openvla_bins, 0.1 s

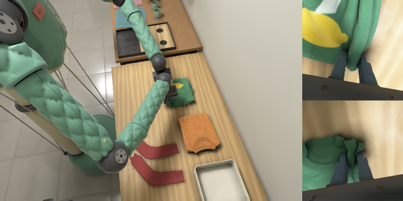R 114 4 1260, 21 52 83, -97 24 9, 18. L 88 -109 1339, 21 52 83, -97 24 9, 23. Base. Camera 1073, -6 -55 -83

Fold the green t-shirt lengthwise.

128 127 127 128 128 128 26 128 128 127 128 128 128 36 128 128 128
